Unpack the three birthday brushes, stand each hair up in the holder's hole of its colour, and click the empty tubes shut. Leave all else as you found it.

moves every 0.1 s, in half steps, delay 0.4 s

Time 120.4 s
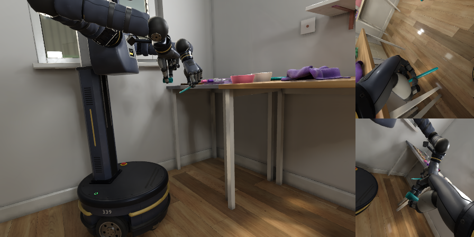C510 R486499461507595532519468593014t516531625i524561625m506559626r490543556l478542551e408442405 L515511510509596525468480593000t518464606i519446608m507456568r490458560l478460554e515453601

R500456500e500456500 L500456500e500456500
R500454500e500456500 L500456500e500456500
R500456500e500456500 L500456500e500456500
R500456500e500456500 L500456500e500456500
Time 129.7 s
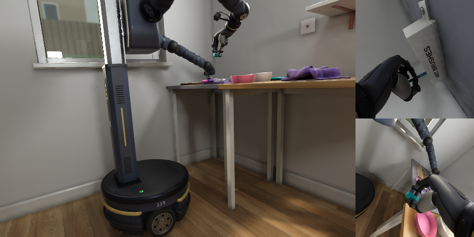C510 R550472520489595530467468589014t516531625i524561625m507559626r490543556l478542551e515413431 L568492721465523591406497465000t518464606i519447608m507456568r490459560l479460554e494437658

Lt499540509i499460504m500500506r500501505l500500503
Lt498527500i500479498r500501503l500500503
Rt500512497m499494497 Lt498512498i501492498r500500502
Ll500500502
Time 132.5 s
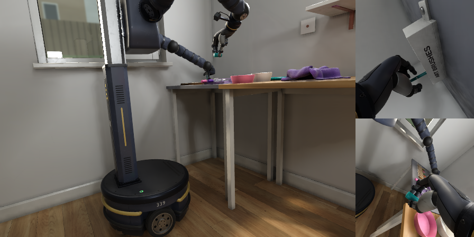C510 R550472520489595530467468589014t515530625i524561625m506559625r490543556l478542551e515413431 L568492721465523591406497465016t515476624i516432626m506457574r490460566l479461559e494437658

L518486450496504501500e511476498
L518474440491508501500
L515464435485512503500
L513450432478518503500
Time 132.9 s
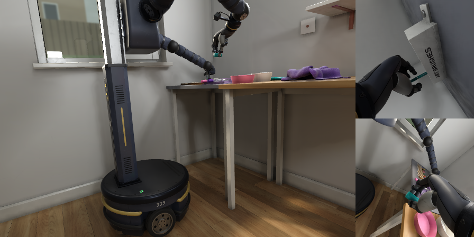C510 R550472520489595530467468589014t515531624i524561625m506560625r490543556l478542551e515413431 L568491719465523591406497465015t515474624i515432626m506457574r490460566l479461560e494437658

L509446430473522503500
L508454428473524503500
L504470426472526504500e477454530
L499488422472526504500
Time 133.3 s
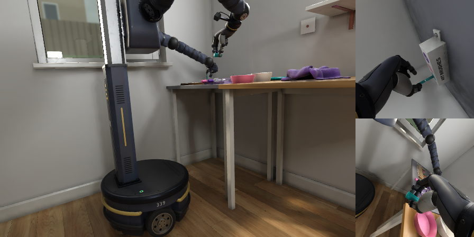C510 R550472520489595530467468589014t515531624i524561625m506560626r490543556l478542551e515412431 L572487707470528591405494471015t515474624i515432625m506457574r490460566l478461560e494429660

L496498421472524504500
Rt502512497 L496504421472524504500
L494508422472524504500
L496508421471524503500
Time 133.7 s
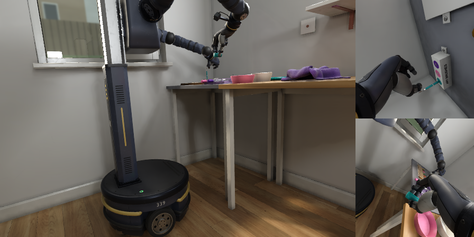C510 R550472520489595530467468589014t515531624i524561625m506560626r490543556l478542551e515413431 L574478691486546588401488490015t515474624i515432625m506457574r490460566l478461560e488418669

L496506421471524503500e489490509
L494506422472524504500e491490508
L494506422472524504500
L495508424472524504500
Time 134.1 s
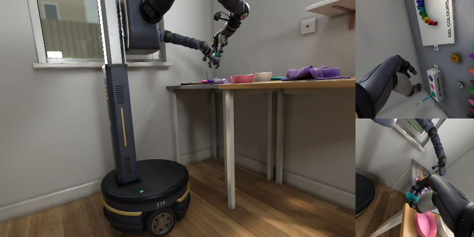C510 R550472520489595530467468589014t515531625i524561625m506560626r490543556l478542551e514413431 L574479674499562578402485512015t515474624i515432625m506457574r490460566l478461560e484416673

L497508423472526504500
L497508423472526504500
L496508421472524504500
L497508423471524503500e505502497
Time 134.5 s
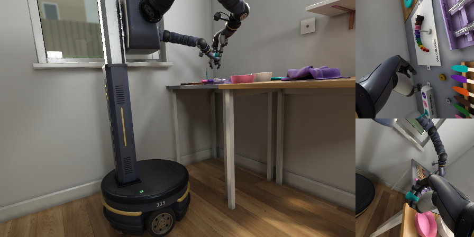C510 R550472520489595530467468589014t515531625i524561625m506560626r490543556l478542551e515413431 L574481658509576565405486529015t515474624i515432625m506457574r490460566l478461560e482415674

Re501496502 L497508423471524503500e507504496
L497508423472524504500
L497508423472526504500
L497512426472526504500
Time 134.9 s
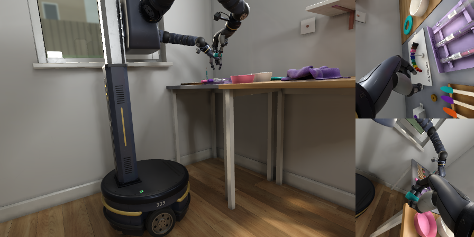C510 R550472520489595530467468589014t515531625i524561625m506560626r490543556l478542551e514413431 L573483638518589542414493551015t515474624i515432625m506457574r490460566l478461560e481417675

L498508425471524503500
L498512425472524504500
L497514426473524503500
L498520432475522502500
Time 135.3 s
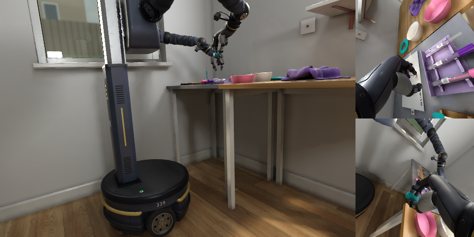C510 R550472520489595530467468589014t515531625i524561625m506560626r490543556l478542551e515412431 L573486621521596519425503566015t515474624i515432625m506457574r490460566l478461560e483418673

L499528441478520503500
L500536452479518502500
L499538462482516502500
L498530475487510502500
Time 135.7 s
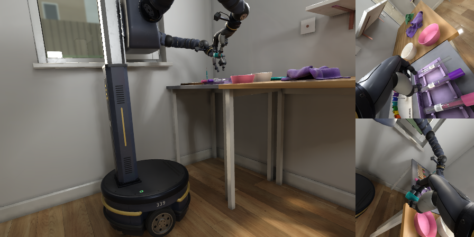C510 R550472520489595530467468589014t515531625i524561625m506560626r490543556l478542551e515412431 L572488603520598496438516577015t515474624i515432625m506457574r490460566l478461560e486426669

L498520482493506500500
L499510491497504499500
hold
hold
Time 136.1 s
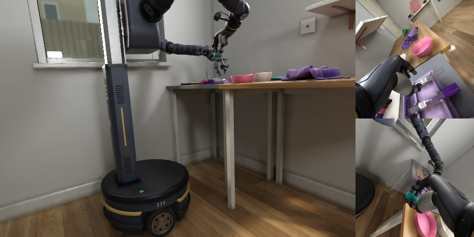C510 R550472520489595530467468589014t515531625i524561625m506560626r490543556l478542551e515412431 L572494593517597480447526581015t515474624i515432625m506457574r490460566l478461560e488440663

hold
hold
hold
L500504500e503494501
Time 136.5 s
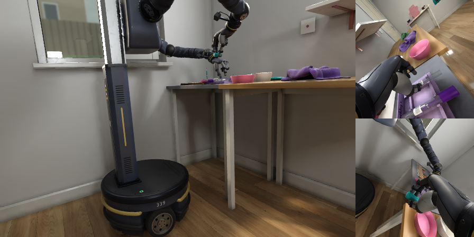C510 R550472520489595530467468589014t515531625i524561625m506560626r490543556l478542551e515412431 L572498589515595474451530582015t515474624i515432625m506457574r490460566l478461560e488444661

L500510500
L500516500
L500520500
L500520500501498502500
L500518500
L500512500502500499500
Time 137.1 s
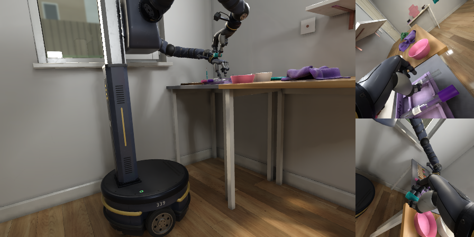C510 R550472520489595530467468589014t515531625i524561625m506560626r490543556l478542551e515413431 L572499589515595474451530582015t515474624i515432625m506457574r490460566l478461560e488444661

L500508500
L500504500
hold
hold
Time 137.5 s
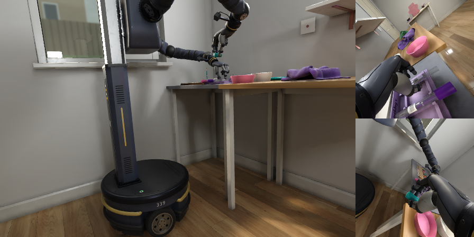C510 R550472520489595530467468589014t515531625i524561625m506560626r490543556l478542551e515412431 L572503589515596475450529582015t515475624i515432625m506457574r490460566l478461560e488446660

L500500500t500496500i500504500
Lt500495500i500505500
Lt500495500i500505500
Lt500496500i500505500
Lt500496500i501505500
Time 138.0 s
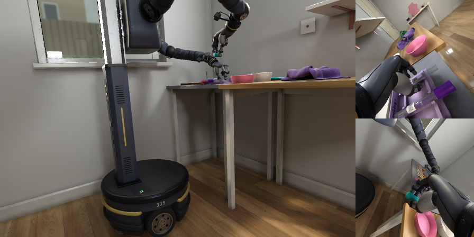C510 R550472520489595530467468589014t515531625i524561625m506560626r490543556l478542551e515412431 L572504589515596475451529582015t515474624i515432625m506457574r490460566l478461560e488447659

Lt500496500i501505500
Lt500496500i501505500
Lt500499499i500502499
Lt500495498i500506498m500500499r500500499l500500499
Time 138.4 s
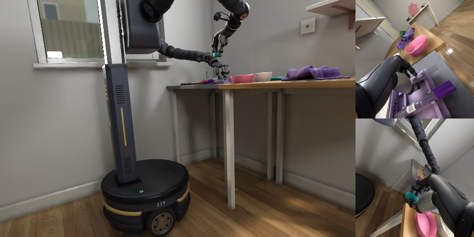C510 R550472520489595530467468589014t515531625i524561625m506560626r490543556l478542551e515412431 L572504589515596475451529582007t515469624i515437626m506457574r490460566l478461560e488447659

Lt500490497i501510496m500500497r500500497l501500497
Lt501488496i502511496
Lm500500497r500500497l501499497
Lt501489497m500500497r500500497l501499497
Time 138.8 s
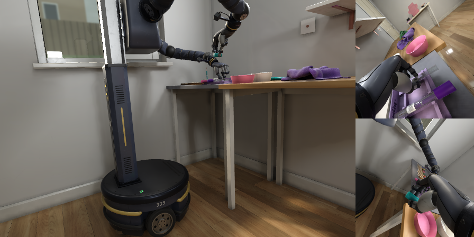C510 R550472520489595530467468589014t515531625i524561625m506560626r490543556l478542551e515412431 L572504589515596475451529582004t515467625i516440626m506457574r490460566l478461560e488447659

Lm500500497
L500496500m500500497r500500497l500500498
L500490500
L501484502i501510497m500500497r500499497l500500498
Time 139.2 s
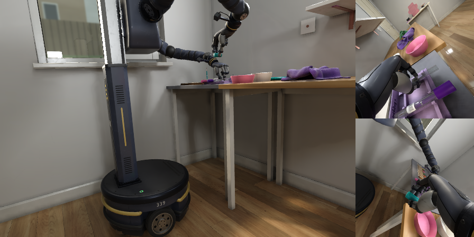C510 R550472520489595530467468589014t515531625i524561625m506560626r490543556l478542551e515412431 L572504589515596475451529582002t515466624i516442625m506456571r490460562l479460556e488447659

L505484504500496500500
L510484508500494500500
L511490509500492500500m500500497r500499498l500499499
L511494509500492500500
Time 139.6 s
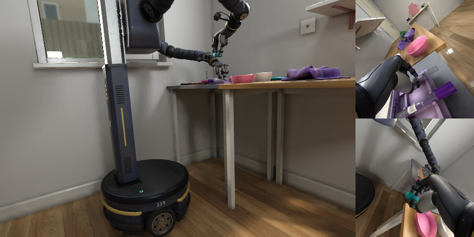C510 R550472520489595530467468589014t515531625i524561625m506560626r490543556l478542551e515412431 L572503589515596475451529582002t515466624i516442625m506456568r490460559l479460554e488446659

L508498504
L504500502500498500500m500499498r499499499l500499499
L500500500
hold
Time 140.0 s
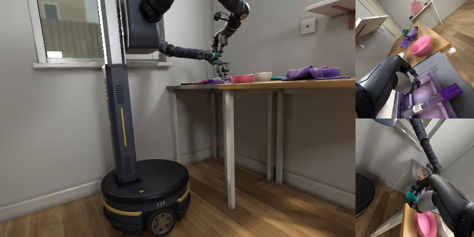C510 R550472520489595530467468589014t515531625i524561625m506560626r490543556l478542551e515412431 L574500591516596476447529580002t515466624i516442625m506456566r490459557l479460552e489444660

hold
Rt502513497 L500504500
L500510500498500501500
L500514500
L500514500
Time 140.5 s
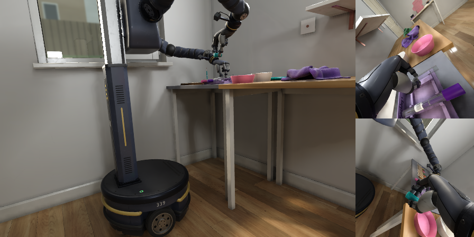C510 R550472520489595530467468589014t515531625i524561625m506560626r490543556l478542551e515412431 L575500591517596476445529579003t515466624i516442625m506455562r490458556l478458551e489444660

L500512500
L500508500
L500504500
hold
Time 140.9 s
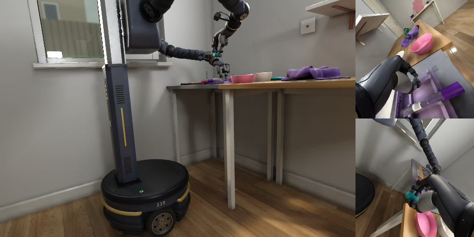C510 R550472520489595530467468589014t516531625i524561625m506560626r490543556l478542551e515412431 L575502591516596476445529578003t515466624i516442625m506455562r490458556l478458551e489445660

hold
Lt501492498i501507498r500499500
Lt500497499i500502499
Lt500501500i500499500r500501500
Lt500502500i500498500r500501500
